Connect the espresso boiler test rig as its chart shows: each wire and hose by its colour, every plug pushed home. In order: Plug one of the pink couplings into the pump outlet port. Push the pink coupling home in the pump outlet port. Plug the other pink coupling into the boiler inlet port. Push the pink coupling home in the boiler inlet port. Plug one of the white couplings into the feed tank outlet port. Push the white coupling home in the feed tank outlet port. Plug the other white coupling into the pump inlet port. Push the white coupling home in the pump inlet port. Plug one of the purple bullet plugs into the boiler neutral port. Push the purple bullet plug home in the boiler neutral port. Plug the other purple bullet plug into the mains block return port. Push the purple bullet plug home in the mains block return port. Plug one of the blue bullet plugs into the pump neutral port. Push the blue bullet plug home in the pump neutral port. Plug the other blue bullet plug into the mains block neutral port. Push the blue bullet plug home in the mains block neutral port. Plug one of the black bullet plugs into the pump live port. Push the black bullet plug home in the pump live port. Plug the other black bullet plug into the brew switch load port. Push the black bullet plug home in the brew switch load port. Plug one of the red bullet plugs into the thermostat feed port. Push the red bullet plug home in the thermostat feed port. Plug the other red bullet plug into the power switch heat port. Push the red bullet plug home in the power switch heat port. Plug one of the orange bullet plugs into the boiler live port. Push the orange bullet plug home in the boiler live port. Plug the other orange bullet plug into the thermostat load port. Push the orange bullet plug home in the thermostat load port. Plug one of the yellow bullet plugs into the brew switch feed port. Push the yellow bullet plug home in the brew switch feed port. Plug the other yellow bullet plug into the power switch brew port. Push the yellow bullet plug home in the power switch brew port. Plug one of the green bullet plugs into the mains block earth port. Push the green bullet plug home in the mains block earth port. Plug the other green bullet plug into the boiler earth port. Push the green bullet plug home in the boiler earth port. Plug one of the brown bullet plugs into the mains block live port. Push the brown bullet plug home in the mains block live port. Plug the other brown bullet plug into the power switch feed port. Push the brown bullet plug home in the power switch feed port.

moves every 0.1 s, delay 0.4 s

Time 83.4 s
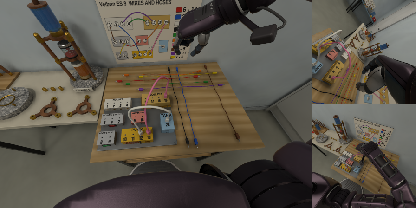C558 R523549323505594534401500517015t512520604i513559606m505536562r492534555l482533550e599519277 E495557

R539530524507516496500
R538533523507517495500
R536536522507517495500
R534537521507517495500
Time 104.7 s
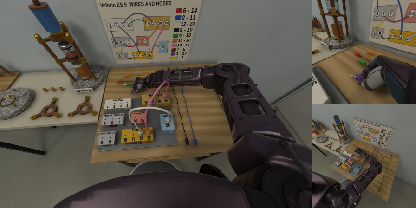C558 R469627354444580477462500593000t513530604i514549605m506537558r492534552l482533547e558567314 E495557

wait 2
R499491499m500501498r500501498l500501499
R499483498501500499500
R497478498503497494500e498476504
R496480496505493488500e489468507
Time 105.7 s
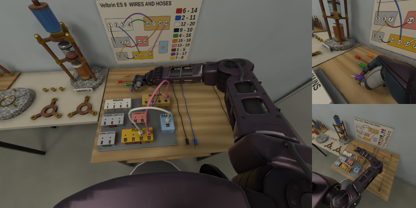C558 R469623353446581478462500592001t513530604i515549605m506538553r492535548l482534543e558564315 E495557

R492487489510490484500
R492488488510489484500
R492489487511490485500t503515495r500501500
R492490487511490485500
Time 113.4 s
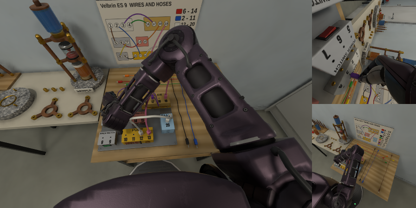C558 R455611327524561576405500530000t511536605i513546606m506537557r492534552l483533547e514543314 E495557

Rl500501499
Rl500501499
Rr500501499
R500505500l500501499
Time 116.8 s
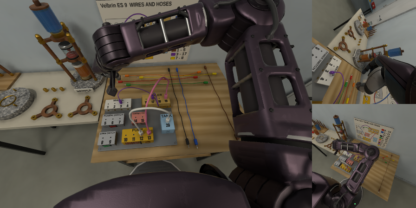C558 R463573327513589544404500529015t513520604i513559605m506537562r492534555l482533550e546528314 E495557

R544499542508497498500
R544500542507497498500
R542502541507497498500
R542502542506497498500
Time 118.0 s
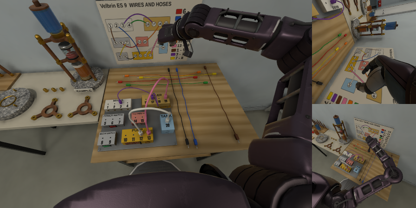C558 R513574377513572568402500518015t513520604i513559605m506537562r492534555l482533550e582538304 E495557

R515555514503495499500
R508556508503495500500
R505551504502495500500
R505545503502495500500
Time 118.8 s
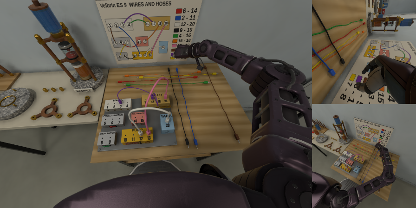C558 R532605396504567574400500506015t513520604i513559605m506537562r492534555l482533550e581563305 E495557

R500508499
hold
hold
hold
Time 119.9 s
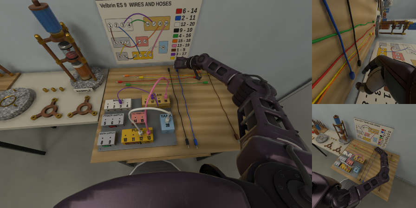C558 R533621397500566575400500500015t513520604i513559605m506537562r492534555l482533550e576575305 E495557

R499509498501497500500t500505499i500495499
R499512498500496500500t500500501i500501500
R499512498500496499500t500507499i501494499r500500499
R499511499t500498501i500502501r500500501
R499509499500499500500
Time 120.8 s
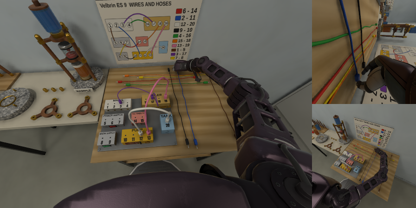C558 R533625397497566575400500496010t513524604i513556605m506537562r492534555l482533550e573579305 E495557

Rt500507500i500494500
R499500499
Ri500494500
Rt500506500i501494500
Rt500505500i501494500
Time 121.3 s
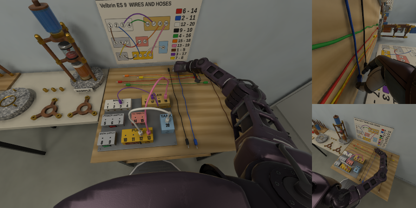C558 R533627397496566575400500495015t513521605i513558606m506537562r492534556l482533550e572579305 E495557

Rt500505500i501494500
Rt500504498i500495498r500500499
Rt501510496i502489496m500500498r500500498l500500499
Rt502516493i503485493m500500497r500500497l501500498
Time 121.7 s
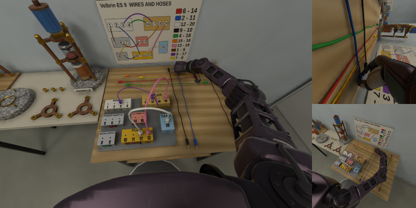C558 R533628397496566575400500495004t513528605i513552606m506537562r492534556l482533550e572580305 E495557

hold
Rt502516494i502485494m500500497r500500498l501500498
R500500499t502515495r500500498l500500498
Ri501484494m500500497r500500498l500500498
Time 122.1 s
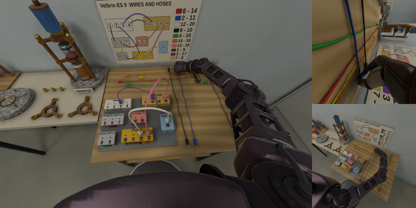C558 R533628397496566575400500495002t513529605i513549606m506537562r492534555l482533550e572580305 E495557

hold
R499500499m500500497r500500498l500500498
hold
hold
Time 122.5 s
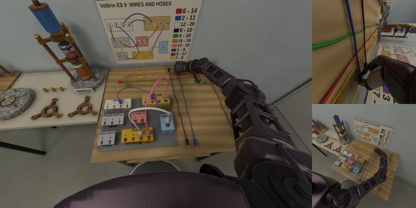C558 R533628397496566575400500495000t513530604i515549606m506537558r492534552l483533547e572580305 E495557

Rm500501498r500501498l500501499
hold
R499500499
hold
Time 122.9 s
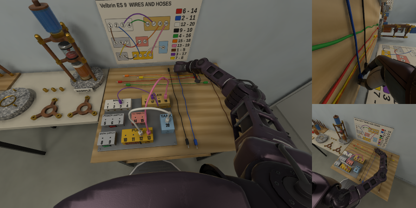C558 R533628397496566575400500495001t513530604i513549606m506537554r492534549l482533544e572580305 E495557

Rr499501499l500501499
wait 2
R499491499
R498481497
R495467494497498500500
R492458490492496499500e512468505
R490450487488495499500e509460508
R488445485486494499500e505460507
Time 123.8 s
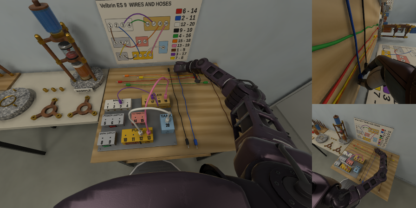C558 R533627397496566575400500495001t513530604i513549606m506538553r491535547l482535543e572579305 E495557

R486443483486494499500e501460508
R486441482485493498500
R485441481485493497500
R484440481485493497500
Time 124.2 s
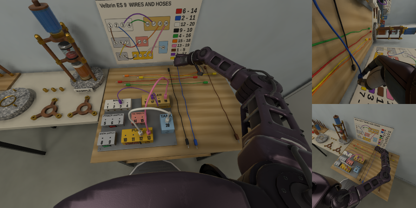C558 R531616394495570571400500492001t513530604i513549606m506538553r491535547l482535543e577569306 E495557

R482442479485493497500
R480445476485493497500
R477449472485494497500e482466504
R473453467486494496500e483462502
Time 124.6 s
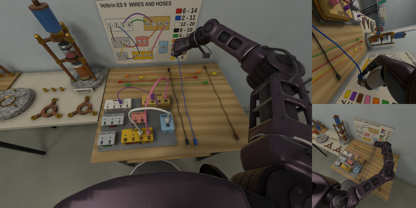C558 R526592387491584554401500483001t513530604i513549606m506538553r491535547l482535543e577554308 E495557

R469464461486493496500e486464499
R466477456486493496500e489474499
R465489452485493495500e492483498
R467495449485494495500e495490499
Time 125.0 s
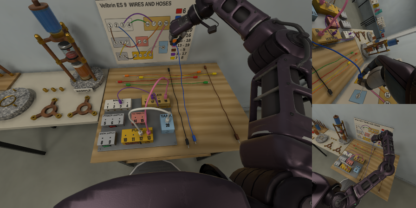C558 R519572377491593536403500475001t513530604i513549606m506538553r491535547l482535543e570541311 E495557

R468498447486493495500e496492499
R470500446486493495500e496494499
R472500445486493495500e494494500
R473500444486493494500t504516494r500501499
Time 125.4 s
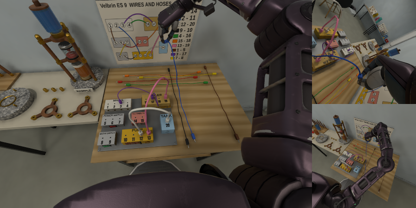C558 R507562361494598518406501467001t513530604i513549606m506538553r491535547l482535543e566531310 E495557

R474500443486493494500
R474500443486493494500
R475502443486494493500t502515495e486495503
R475504443487494493500e483494503
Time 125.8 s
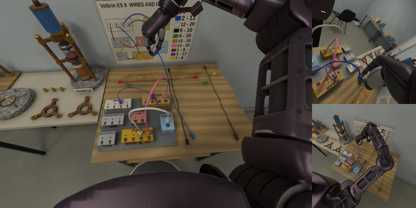C558 R496562341501600500409501458001t513530604i513549606m506538553r491535547l482535543e565527310 E495557

R475510444487494493500e480499505
R476517445487494493500e477510509
R478528451487493492500t500515494
R481537458487493492500
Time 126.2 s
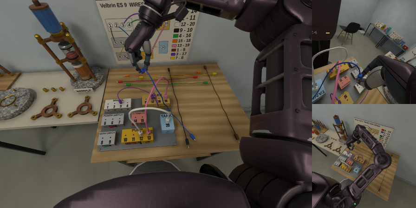C558 R488562319511598483413501451001t515530604i513549606m506538553r491536547l482535543e560526311 E495557

R486548470487494492500
R490554480488494492500e475537510
R494554490490495493500e477535507
R496551494491495493500
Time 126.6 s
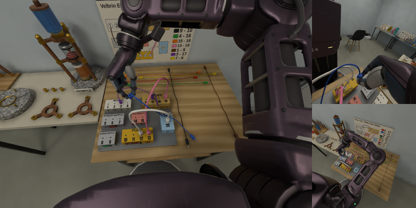C558 R481566300521593470417501444001t515530605i513549606m506538553r491536547l482535543e552528314 E495557

R497544496492496494500
R497538496494496494500
R498530497497497496500
R499523498e493513499
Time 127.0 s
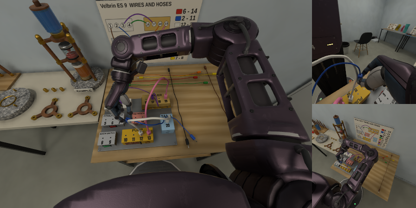C558 R476584289534584458422500437001t514530604i513549606m506538553r491536547l482535543e542541317 E495557

R499513499500500500500e497505500
hold
hold
hold
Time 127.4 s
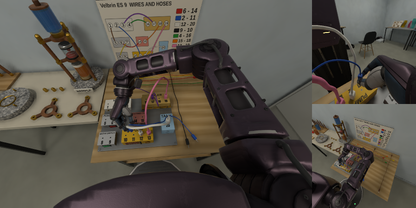C558 R476602288544576452426500433001t514530604i513549606m506538553r491536547l482535543e535553318 E495557

hold
R500500499
R500501499
R500505499
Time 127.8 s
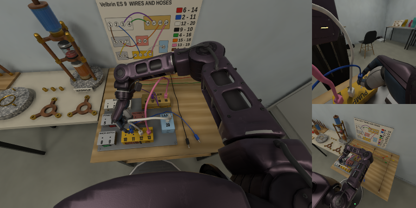C558 R475604288544575451426500433001t514530604i513549606m506538553r491536547l482535543e534553318 E495557

R501509500
R500509500
R500507500
R499505499
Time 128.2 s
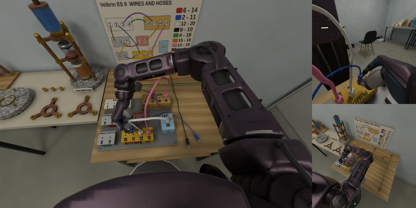C558 R476604288544576451426500433001t514530604i513549606m506538553r491536547l482535543e534553318 E495557

R500505499
R500504499t500515495
R500504499
R499503499
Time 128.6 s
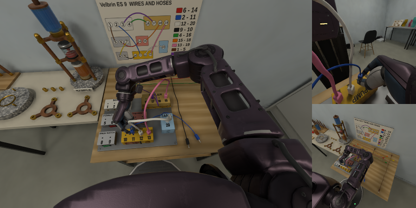C558 R476607288544576451426500433001t514530604i513549606m506538553r491536547l482535543e534555318 E495557

R499503499
hold
hold
hold
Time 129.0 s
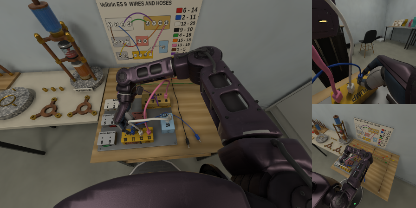C558 R476609288544575451426500433001t513530604i513549606m506538553r491536547l482535543e534557318 E495557

hold
R500498499
R500495499
R499495498
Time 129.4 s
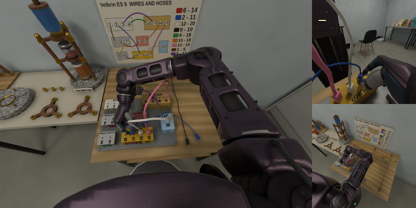C558 R476610288544575451426500433001t514530604i513549606m506538553r491536547l482535543e534557318 E495557

R498497498
hold
R499501499
R499502499
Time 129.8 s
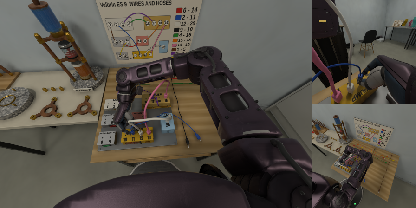C558 R476609288544575451426500433001t513530604i513549606m506538553r491536547l482535543e534557318 E495557

R499503499
R499503499
R500503499
R500502499
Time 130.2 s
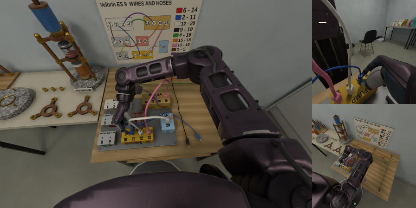C558 R475608287544575451426500433001t512530604i513549606m506538553r491536547l482535543e534556318 E495557

R500502499
hold
hold
hold
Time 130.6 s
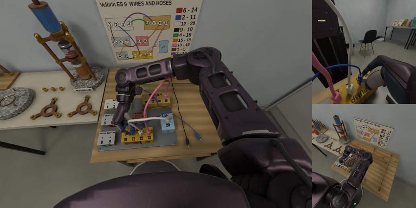C558 R475609287544575451426500433001t512530604i513549606m506538553r491536547l482535543e534557318 E495557

hold
R499501499t502517494i503483493
R499502499t502518493i503482492
R500504499
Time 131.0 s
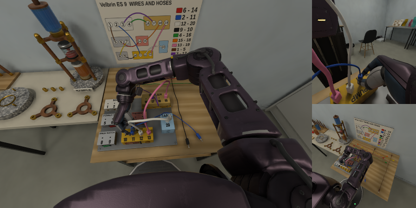C558 R475610287544576452426500433001t512530604i513549606m506538553r491536547l482535543e534557318 E495557

R500505500t502518493
R500505499i498481491
R500505498
R500505498
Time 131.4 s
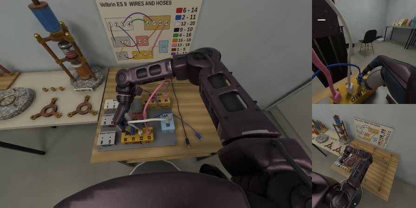C558 R475610288544576452426500433001t513530604i515549606m506538553r491536547l482535543e533558318 E495557

R500503499t504518493i502482492
hold
hold
Rt502517494i496481491
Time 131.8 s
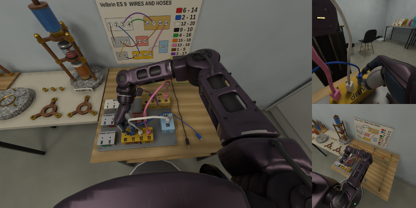C558 R475611288544576452426500433001t513530604i514548605m506538553r491536547l482535543e533558318 E495557

Ri494481490
Rt503517494
Rt505518493i501482492
Ri502484493
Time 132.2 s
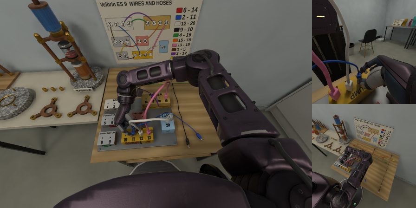C558 R475612288544576452426500433000t514530604i522547606m506538553r491536547l482535543e534559317 E495557

hold
hold
Rt502519493i499482492
Rt502520492i498481491
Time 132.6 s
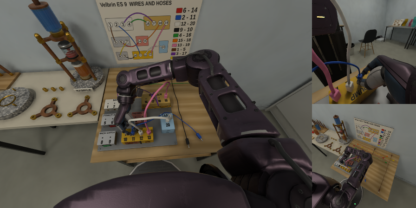C558 R475612288544576452426500433002t514529605i515547605m506538553r491536547l482535543e533559318 E495557

R500502498t502521492i499480491
R498504498i503481492e498498499
R498505499i503482492
R500506499
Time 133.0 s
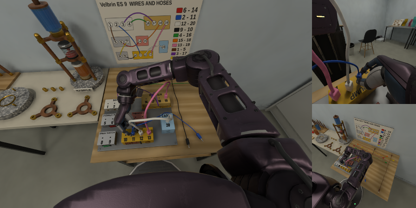C558 R475612288544576451426500433001t516529605i518548605m506538553r491536547l482535543e534559317 E495557

R500506499
hold
hold
R501503498t498518493
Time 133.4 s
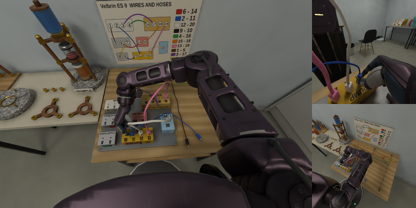C558 R475613288544575451426500433001t516529605i513547605m506538553r491536547l482535543e532559317 E495557

R500502498t499508498i499493498
R500501498t500499500i500501500
R500501498t500497500i500503500
R499500498t500496500i501504500
R499497498
R501489499
R504481499t495508499i498497500m499499510r500498509l501498507
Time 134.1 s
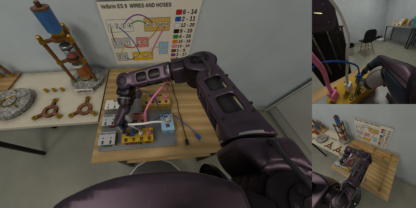C558 R475614288544575451426500433003t518528605i516548605m506538553r491536547l482535543e532560317 E495557

R503481499t495507499i497496500
R501487499t496507500i498495500l500499506
R500494499t498504500i499495500m500500502
Rt499504500i500495500
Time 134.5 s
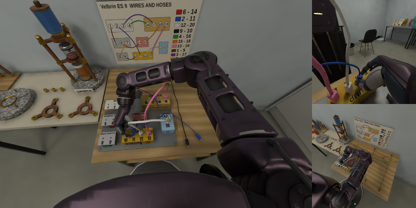C558 R475613287544575451426500433009t518524605i517552605m506538553r491536547l482535543e533560317 E495557

Rt500506500i500494499
R499501499t500506500i501494499
R499502499t500507499i501493498
R499504499t500507499i501495499
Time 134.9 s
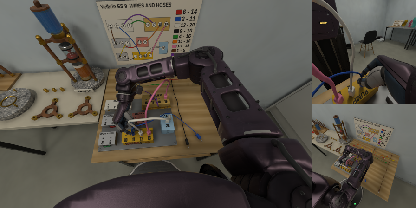C558 R476608287544576452426500433000t513531605i514547606m505537562r491534556l482533550e535556318 E495557

R500506500t501513495i502488496m500500499r500500499l500500499
R500507500t502521492i504481492m500500497r500500497l501500498
R500508500t502528489i505476488
R500508500t502528489m500500497l501500498
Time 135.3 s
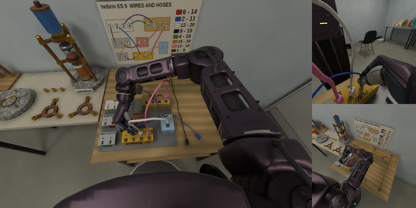C558 R476608287544576451426500433000t513533606i514544606m505537562r491534556l482533550e535557318 E495557

R501509500m500500497r500500498l501500498
R501510500i505476488r500500498
R501510500m500500497r500500498l500500498e500502500
R501509500r500500498l500500498
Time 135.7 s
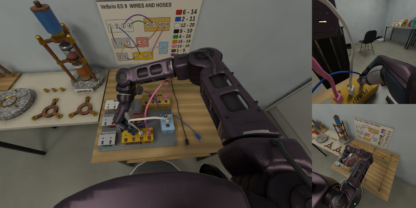C558 R476609288544575451426500433000t513533606i514543605m505537560r491534554l482533549e534558318 E495557

R501509500501500500500m500500498r500500498
Rm500500498r500500498l500500498
Rr500501498
Rm500501498l500501499
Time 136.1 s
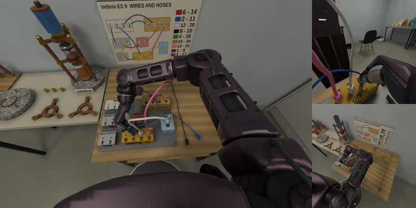C558 R476610288544575451426500433000t513534606i514543605m505537557r492534551l483533546e534558318 E495557

R501509501r500501498l500501499
R501507500
R500504499r500501499l500501499
R500501498t502524490i504479490m500500501l500501500
R499500498t500511495i501491495m500499504r500499503l501499503
R499500499t500497498i499505499m500499507r500498507l501498506
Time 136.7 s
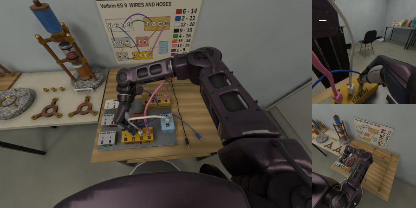C558 R476609288544576451426499433000t513534606i514543605m505538553r492535548l482534544e534557318 E495557

R499499499t500491499i499510500m500501506l500499504
R500498499t500490499i499512500m500501504l500500502
R500496499t499491499m500500502r500500502l500500501
R498494502t500497500i500503500l500499502
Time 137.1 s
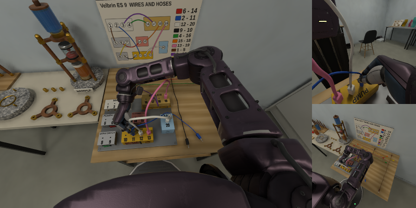C558 R476609287544576452426500433000t513534606i514544605m505537555r492535549l482534544e534556318 E495557

R494490506r500500501l500500501
R490487509502500502500t500496500i499504500m500500501l500500501
R488485511505500505500t500496500
R489484510509500508500m500500501
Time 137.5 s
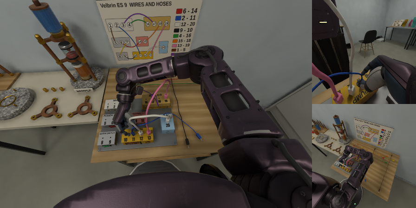C558 R476608287544576452426500433008t513525604i513554605m505538561r492534554l482533548e535556318 E495557

R491481508512500511500m500499501e507477500
R494480505514500512500
R496478503514500512500
R497477502514500512500
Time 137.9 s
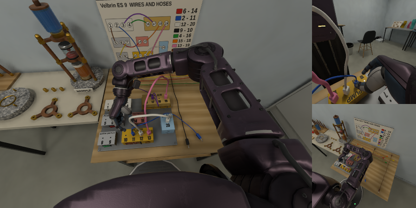C558 R472603291541579455426500433014t513521604i513558605m505537562r492534555l482533549e533554318 E495557

R497478501513500512500
R498478501513500512500
R498478501513500512500
R500475500511500510500e516478496
